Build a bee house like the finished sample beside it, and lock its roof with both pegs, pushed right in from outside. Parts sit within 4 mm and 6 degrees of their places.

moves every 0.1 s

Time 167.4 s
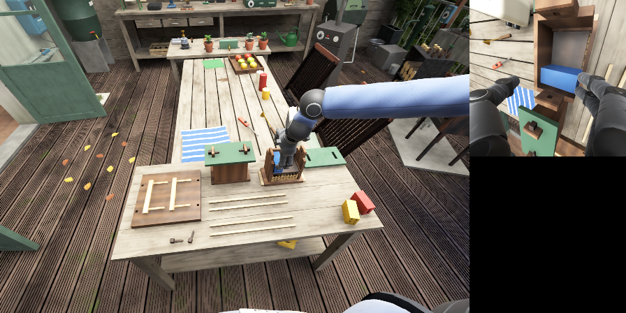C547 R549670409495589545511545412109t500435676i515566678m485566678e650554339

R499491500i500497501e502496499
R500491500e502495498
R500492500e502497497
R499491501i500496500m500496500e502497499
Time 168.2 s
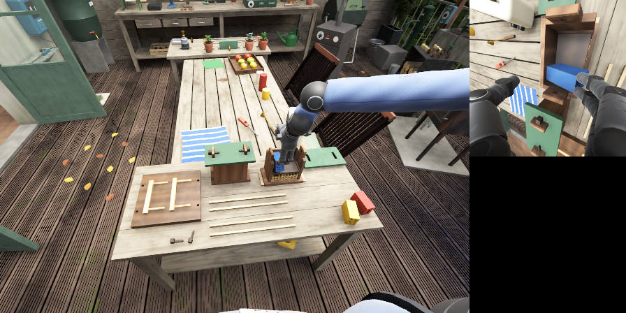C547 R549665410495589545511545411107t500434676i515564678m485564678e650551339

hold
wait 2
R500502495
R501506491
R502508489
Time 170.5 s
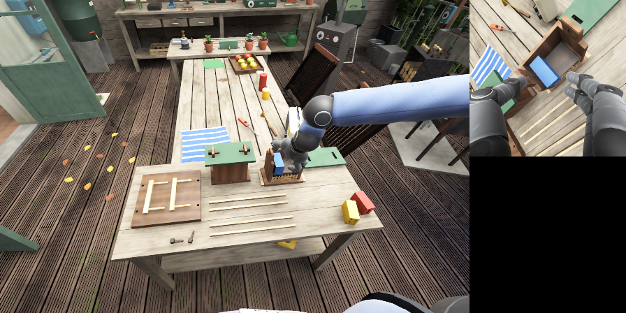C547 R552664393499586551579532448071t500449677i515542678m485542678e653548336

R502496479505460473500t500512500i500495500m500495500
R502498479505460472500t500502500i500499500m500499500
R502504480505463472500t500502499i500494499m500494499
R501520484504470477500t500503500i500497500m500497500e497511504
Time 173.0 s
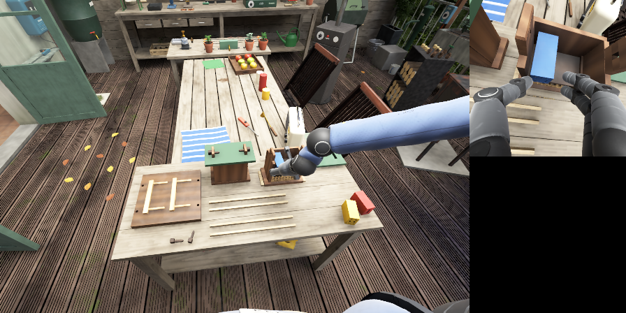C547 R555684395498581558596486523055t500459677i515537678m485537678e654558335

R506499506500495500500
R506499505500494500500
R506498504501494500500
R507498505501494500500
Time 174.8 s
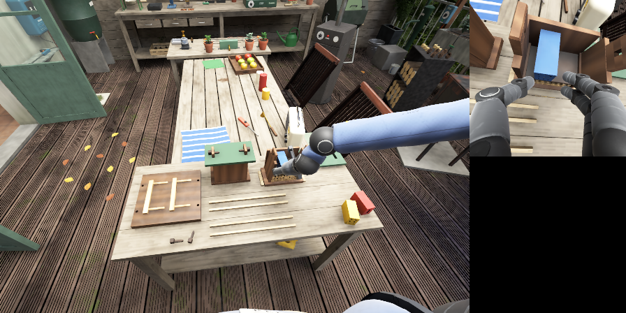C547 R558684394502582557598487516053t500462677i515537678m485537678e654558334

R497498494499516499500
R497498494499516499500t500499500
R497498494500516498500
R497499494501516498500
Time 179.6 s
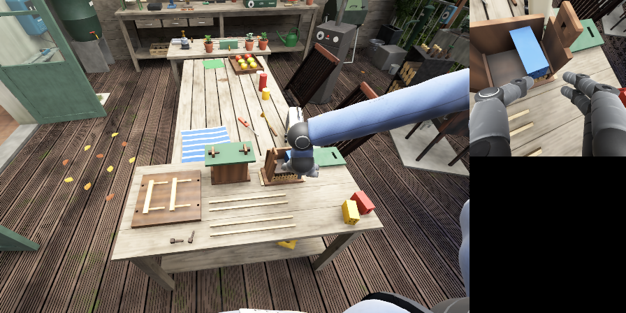C547 R572684393527581552595486472056t500460677i515538678m485538678e639552349

R499500495499498501500t500467498i500524500m500524500
R500500495499495503500t500477499i500520500m500520500
R502499496499493505500t500491500i500513500m500513500e540507468
R502499497499492505500e542512462
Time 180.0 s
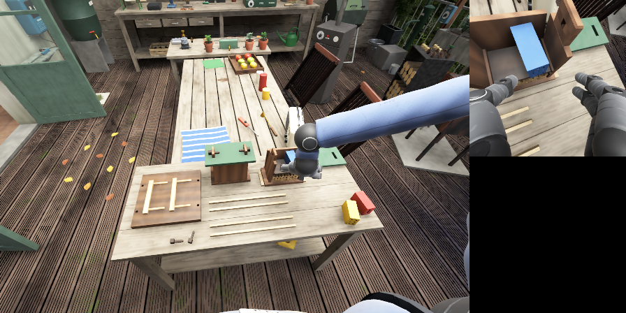C547 R572684391522583552597489477109t500431676i515562678m485562678e646552342

R501499498499492505500t500503501e542515461
R501499500500492505500t500502500
R501500499500491505500
R502499499501491505500
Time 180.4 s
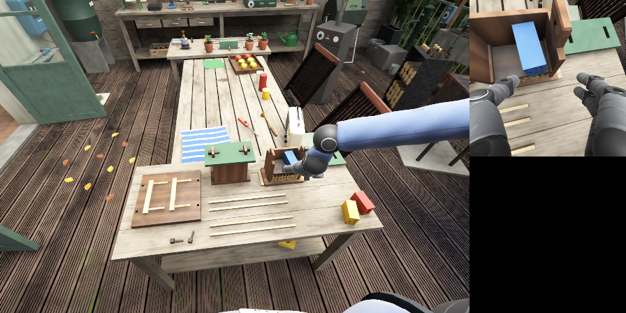C547 R573685392510584553599495488108t500434677i515564678m485564678e659557329

R502499499501492506500
R502500499501492506500
R502500499501491505500
R502500499501491505500
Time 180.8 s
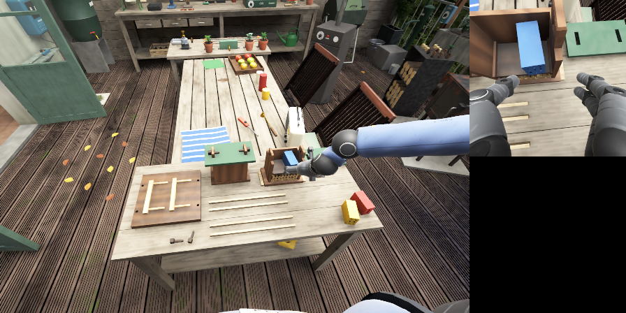C547 R573686392499584554600502500108t500434677i515564678m485564678e669558317

R502500499501491505500
R502500499502492505500
R502500499502492506500
R502500499502492506500
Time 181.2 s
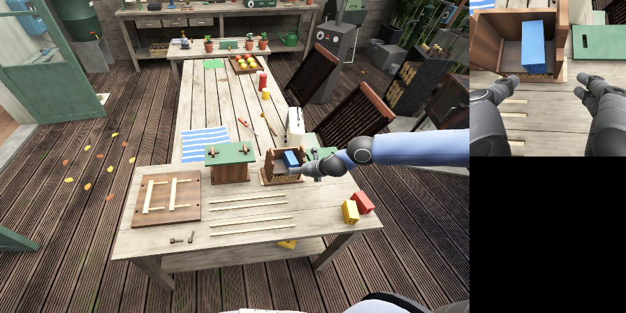C547 R574687392487583555599508511108t500434677i515564678m485564678e675560307

R502499499503492505500
R501500499503492504500
R501500499502495503500
hold
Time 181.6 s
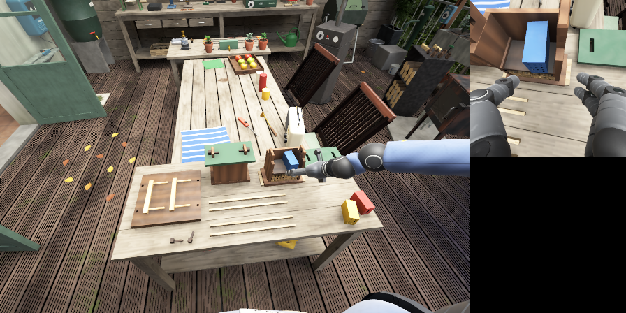C547 R575687392477580555597513521108t500434677i515564678m485564678e679561299

R499498499
hold
hold
hold
hold
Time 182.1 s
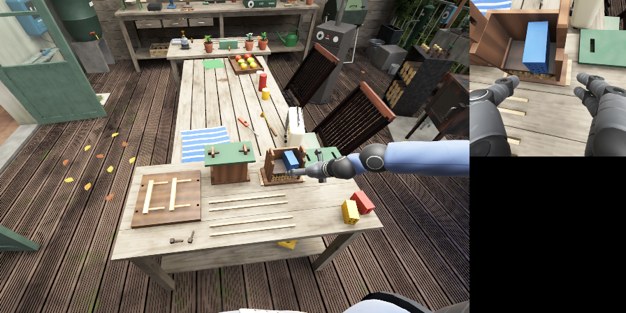C547 R575687392476580556597514522108t500434677i515564678m485564678e680561299

hold
R499499500
hold
R499498500
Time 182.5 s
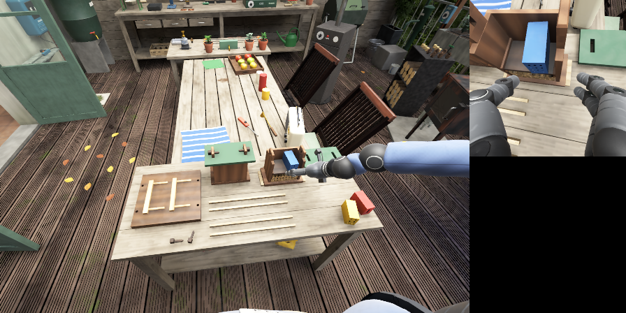C547 R575687393476580556597514522108t500434677i515564678m485564678e679561299

hold
hold
R496499503t500504500i500496500m500496500
R493500508t500507500i500497500m500497500
R491501511t500504500i500497500
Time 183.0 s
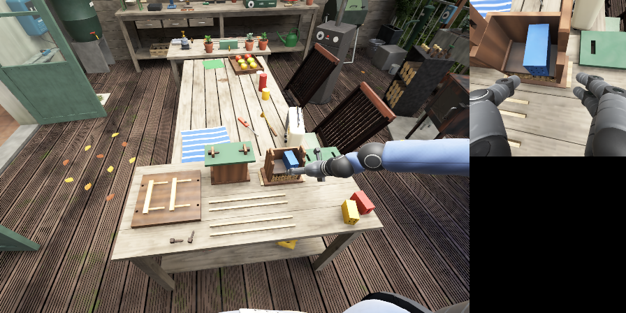C547 R574687395476580556597514522103t500437677i515562678m485562678e678561301

R491501511t500501500i500497500m500497500
R493501512t500501500i500495500m500495500
R495501513i500495500
R496501513t500503500i500495500m500495500
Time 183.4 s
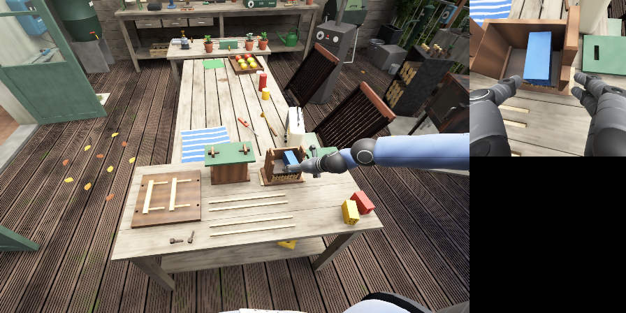C547 R571688400476580556597514521096t500439677i515558678m485558678e675562306

R496501514t500503500i500496500m500495500
R497501514t500503500i500497500
R496501513t500503500m500498500
R498500507t500503500
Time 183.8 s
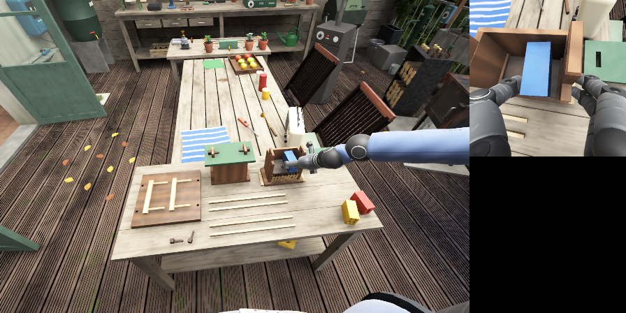C547 R570689406476580556597514522089t500443676i515554678m485554678e673562311

Ri500496500m500496500
Rt500509500i500492500m500492500
Rt500501500i500499500m500501500
Ri500502500m500503500
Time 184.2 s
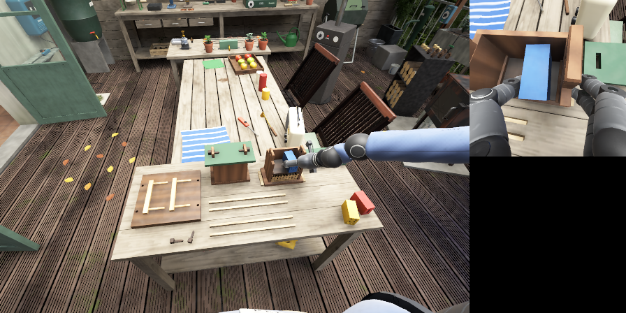C547 R570690407476580556597514522078t500449677i515549678m485549678e672563311

hold
Rt500505500i500495500m500495500
R500498499t500512500i500488500m500488500
R501498499t500512500i500488500m500488500
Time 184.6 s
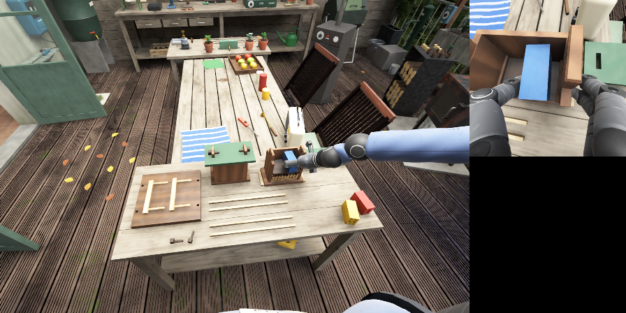C547 R570690407476580556597514522075t500451677i515548678m485548678e672563311

R502498500t500511500i500489500m500488500
Rt500499500i500501500m500501500
R501498499t500501499i500501499m500501499
R501498499t500503499i500500499m500500499
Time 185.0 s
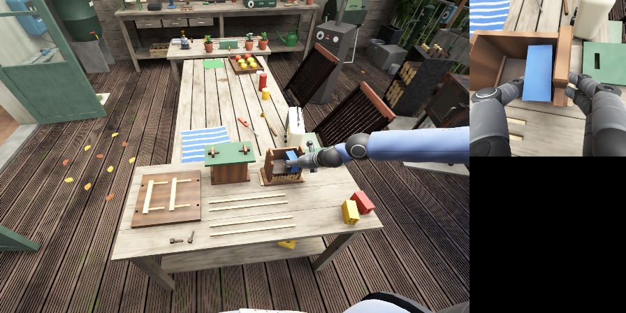C547 R571689407476580556597514522064t500456677i515542678m485543678e673562311

R502499499t500510499i500492499m500492499
R502499499
Rt500507499
Rt500507499i500493500m500494500
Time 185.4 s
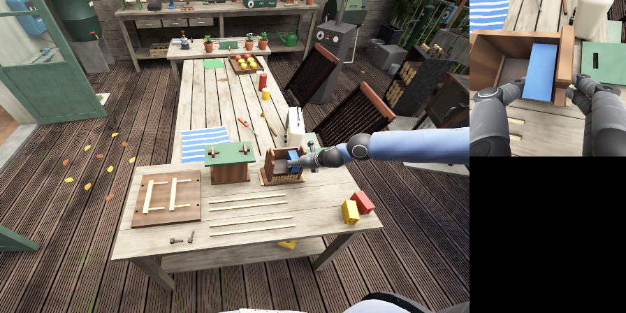C547 R572690407476580556597514522055t500461676i515538678m485539678e673562310

Rm500494499
hold
Rt500508499i500494499m500494499
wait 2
Rt500504499i500497499m500497499
Rt500500499i500500501m500499500
Rt500498500i500502500m500502500
Rt500497500i500503500m500503500
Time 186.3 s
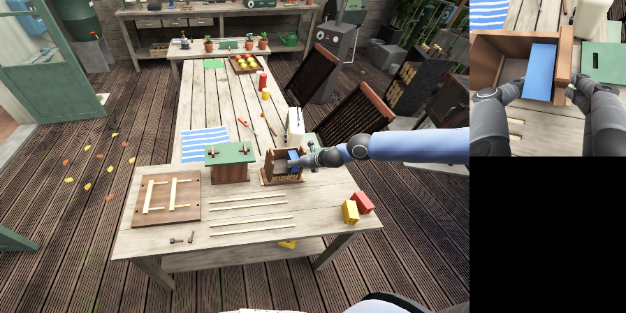C547 R572690407476580556597514521058t500459676i515539679m485540678e673562310

R499498499t500497500i500504500m500504500
Rt500492500i500508500m500508500
Rt500485500i500515500m500515500
Rt500479500i500522499m500522500
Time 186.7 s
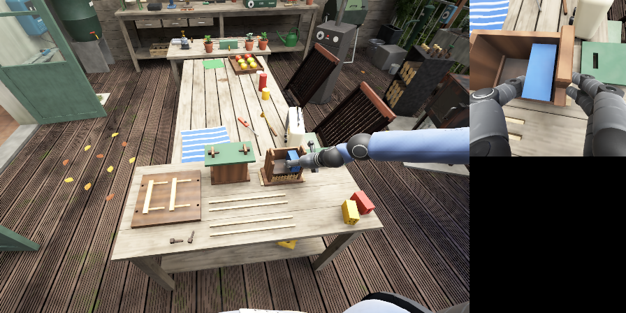C547 R572690407476580556597514522080t500448677i515550679m485550678e673562310

Rt500483500m500517500
hold
Ri500504500
hold
hold
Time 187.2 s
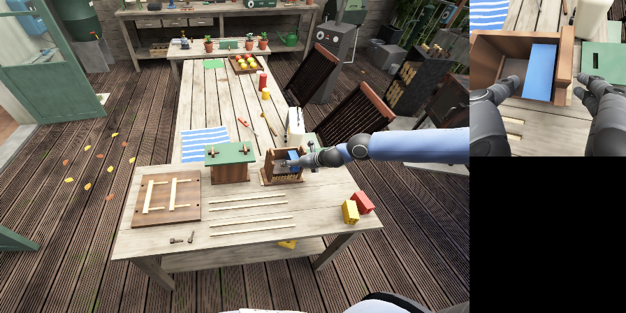C547 R572690407476580556597514522107t500435676i515564678m485564678e673562310

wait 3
R500497494e502496498
R501495485
R502492477499500499500
R502490473498501498500
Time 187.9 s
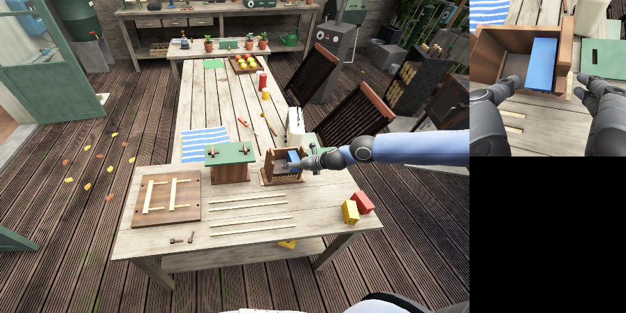C547 R573688402477580555597514521107t500435676i515564678m485564678e675561307

R501489473497502496500
R500489476496503494500
R500491483496503494500
hold
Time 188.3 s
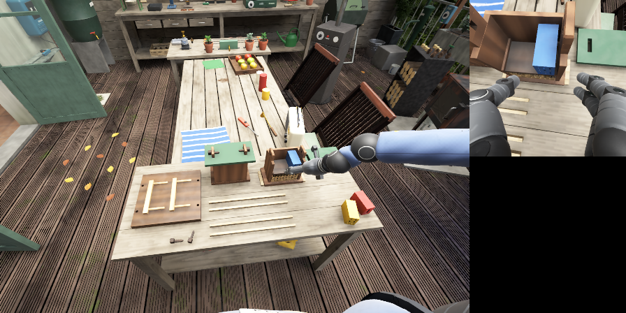C547 R574685392484584552598508518107t500435676i515564678m485564678e676559306

hold
hold
hold
hold
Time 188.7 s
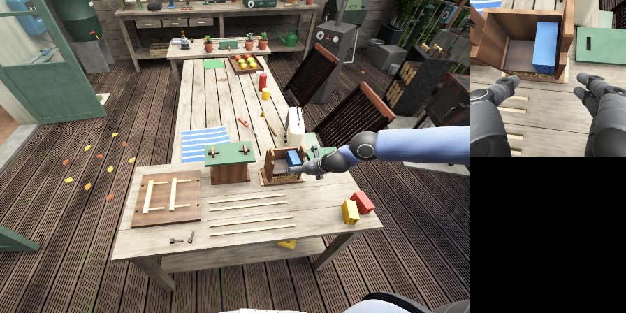C547 R574685392485584552598507517107t500435676i515564678m485564678e676559306

hold
R506498492498505499500
R515498483495510499500
R525498474493516499500
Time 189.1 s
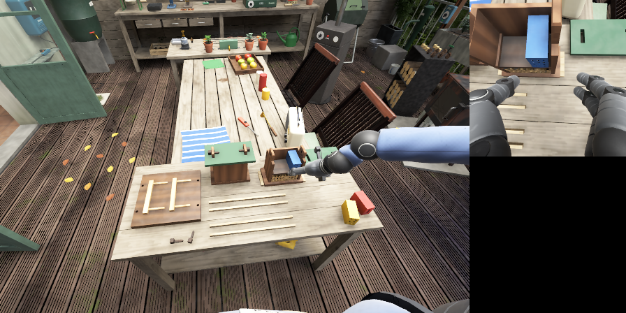C547 R578684388490587549599507508107t500435676i515564678m485564678e676558305

R533498468492521498500e504494492
R540498463491526498500e505493492
R546498463492530499500e506494487
R551500465495533502500e513498474
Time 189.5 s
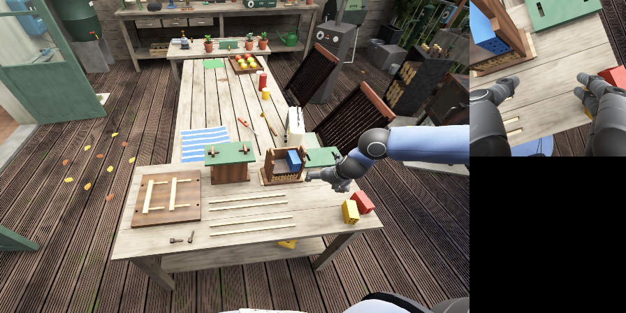C547 R596684373507591540595506469107t500435676i515564678m485564678e679556300

R555500468498535504500e518500463
R558500472500537506500e520504454
R559498478502538507500e519503448
R560499487504538509500e517502449
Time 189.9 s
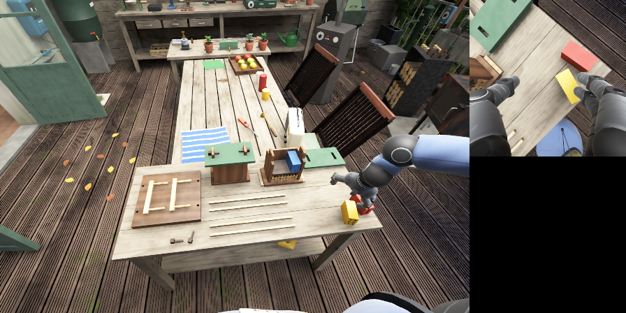C547 R618686364516592535568515428107t500435676i515564678m485564678e686559283

R563501495505540510500e514502452
R557504501505537509500
R542502506504528507500
R523510505502516504500
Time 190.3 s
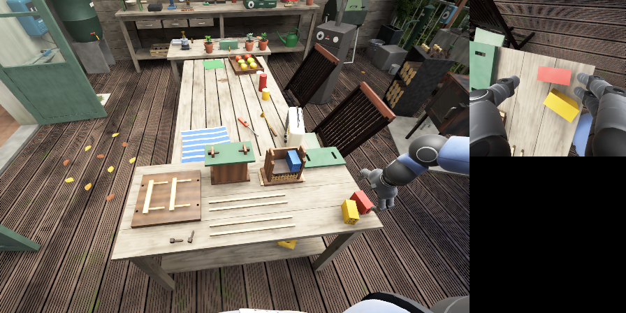C547 R640687365520593531525526407107t500435676i515564678m485564678e690557268

R510514502501508501500
R502510500
hold
hold
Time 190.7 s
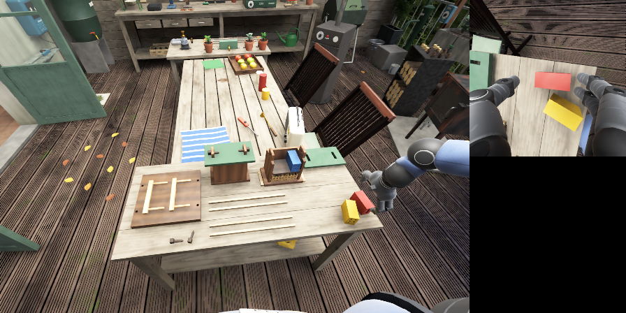C547 R642690365522593531521526406107t500435676i515564678m485564678e690558269

hold
hold
hold
hold
R499509499
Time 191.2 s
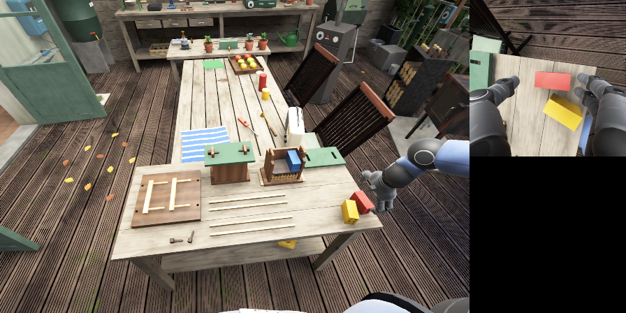C547 R642690365522593531522526406107t500435676i515564678m485564678e690558269

R499520499
R499525499
R500524499
R499522499
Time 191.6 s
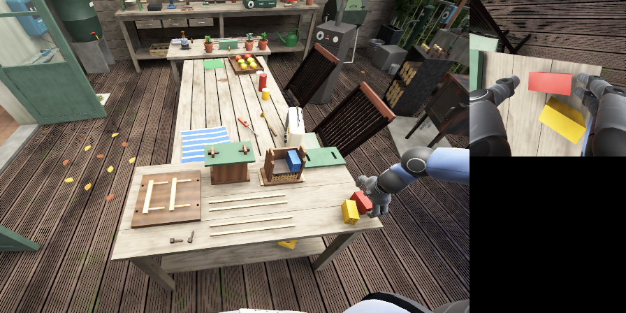C547 R642700365522593531522526406107t500435676i515564678m485564678e689559274

R499519498
R499510498
hold
hold
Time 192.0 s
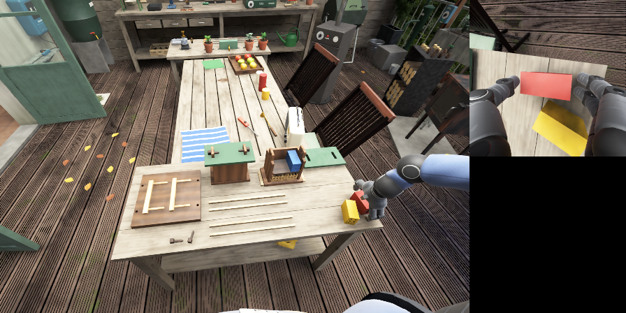C547 R642706365522593531522526406107t500435676i515564678m485564678e688560276

hold
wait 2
Rt500508500i500495500m500495500
hold
Rt500506500i500495500m500495500
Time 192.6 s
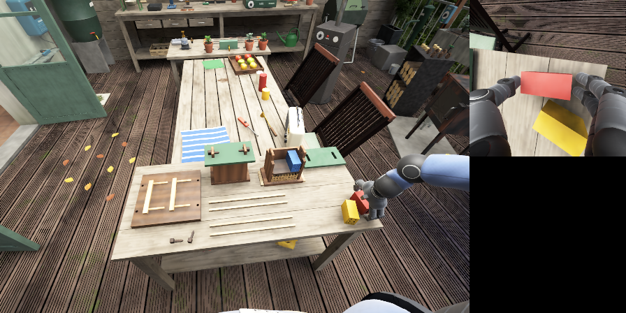C547 R642706365522593531522526406099t500440676i515561678m485561678e688560276

Rt500501500i500495500m500495500
Rt500495500i500495500m500495500
Ri500495500m500495500
Ri500495500m500495500
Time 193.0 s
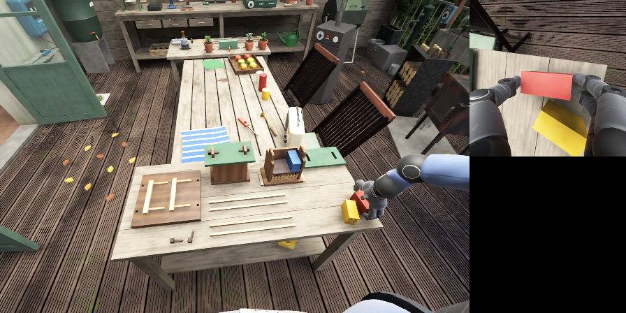C547 R642706365522593531522526406096t500438677i515556678m485556678e688560276

Ri500495500m500495500
Ri500495500m500495500
Ri500495500m500495500
Ri500495500m500499500
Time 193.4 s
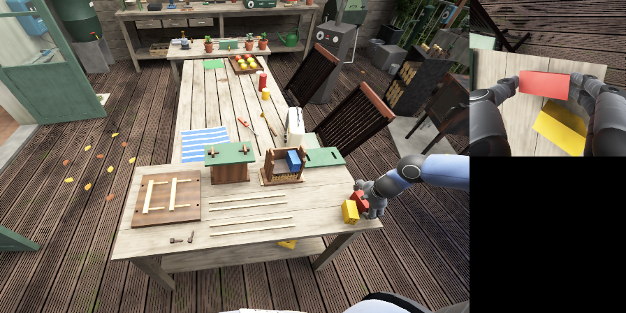C547 R642706365522593531522526406092t500436676i515550678m485551678e688560276

Ri500495500m500501500
Ri500499500m500501500
Rt500510500i500496500m500495500
Rt500517500i500492499m500490499
Rt500522500i500487499m500486499
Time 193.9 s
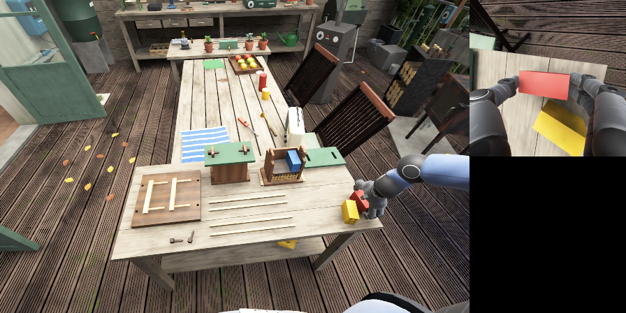C547 R642706365522593531522526406089t500439676i515549678m485551678e688560276

R499492499t500519500
R499479499t500519499i500485498m500485499
R499463499t500517499i500484498
R500450499
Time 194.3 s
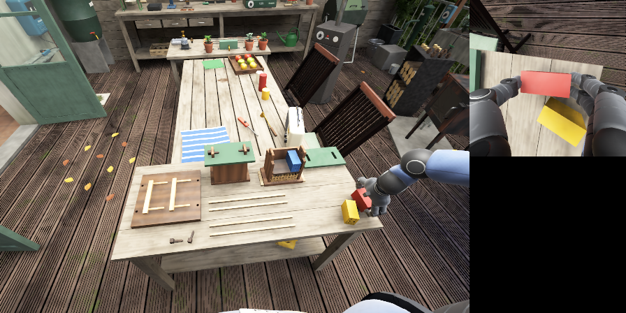C547 R642698365521593531522527406084t500442677i515549678m485550678e689559272

R493444498500500501500
R482444498500501501500
R465457497501501502500
R448477497502501503500
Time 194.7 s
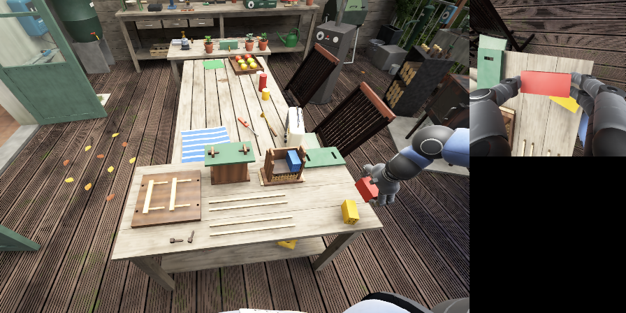C547 R635677365519593532521528406084t500442677i515548678m485550678e691557268

R437492495502502504500
R433498495502502505500
R433499495502502505500e485497549
R433500495501501504500
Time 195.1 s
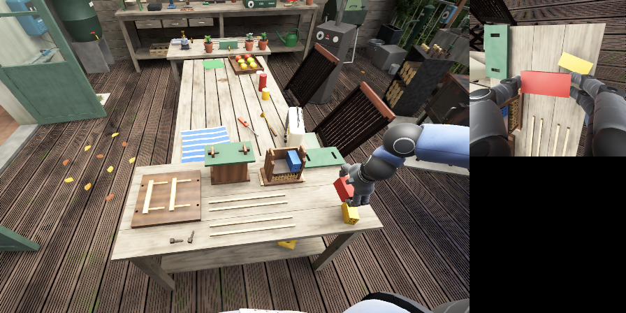C547 R608676362514593535516532407084t500442677i515548678m485550678e685557286

R437500501501501503500
R445502506499502501500
R451504511499502499500
R456505515498502497500
